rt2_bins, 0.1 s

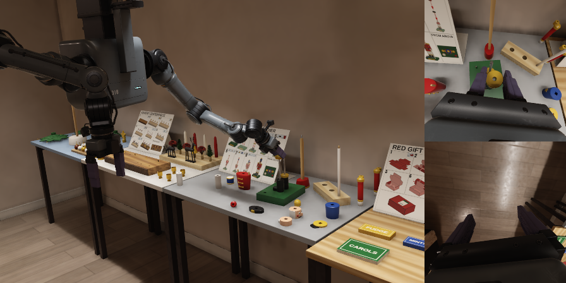R 349 -417 1160, 0 0 -100, 0 100 0, 94. L 524 491 996, 30 64 -71, 90 -43 0, 37. Base. Camera 1230 -1268 1532, -50 83 -23, 86 50 -7

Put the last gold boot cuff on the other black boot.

0 128 128 128 128 128 128 0 128 128 126 128 128 128 183 128 128 128
